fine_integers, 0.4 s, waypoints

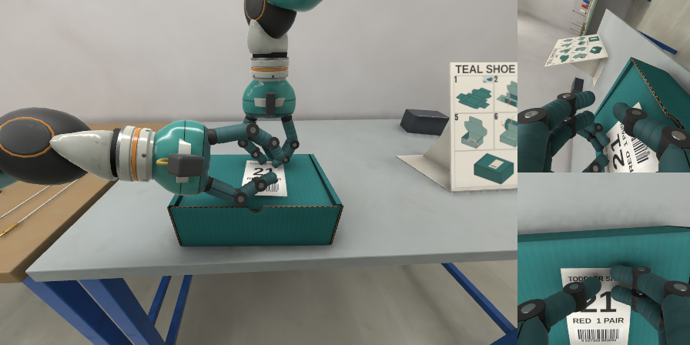R 540 -19 881, 1 -1 -100, 0 -100 1, 9, tips 0 -11 140, 12 14 142, -12 14 142. L 438 -15 924, 31 -91 -26, -38 14 -92, 18, tips 0 18 145, 12 -17 147, -12 -17 146. Base. Head 0 32. Camera 196 0 1061, 85 0 -52, 0 -100 0
53981,-1879,88128,31317,66,208,852,0,-1131,13988,1152,1431,14182,-1151,1431,14212,43793,-1539,92418,-7885,23619,-19050,1756,0,1767,14491,1152,-1700,14661,-1151,-1698,14621,0,0,0,5,5514

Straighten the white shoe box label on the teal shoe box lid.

53768,-1775,86428,31356,133,4,3140,0,-2482,14520,1151,2331,14582,-1151,2331,14612,44060,-1413,92075,-8060,23586,-18928,1801,0,1798,14501,1152,-1736,14673,-1152,-1710,14616,30,-8,-1,7,5514
